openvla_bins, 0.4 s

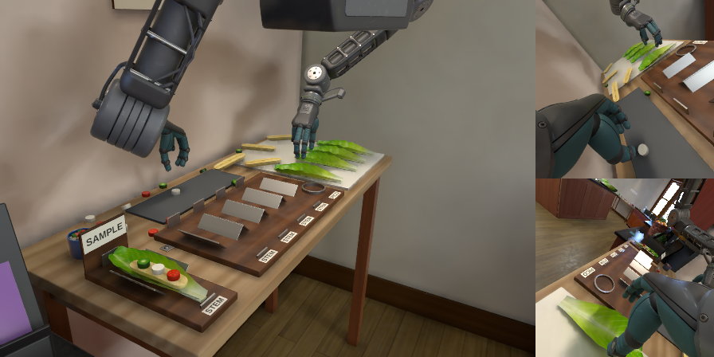R 116 -87 1264, -3 93 37, -42 32 -85, 79, tips 15 0 124, 24 94 126, 6 94 125, -10 40 66. L -252 -40 1131, -2 93 36, -50 31 -81, 30, tips 15 -24 124, 24 -69 125, 7 -69 125, -10 -41 66. Base. Camera 479, 2 -93 -37

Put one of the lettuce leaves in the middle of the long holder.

129 150 138 128 128 128 226 128 125 128 128 130 128 128 130 128 128 128 128 128 128 128 128 128 128 80 128 128 128 128 128 128 128 128 128 128 128 128 128 128 128
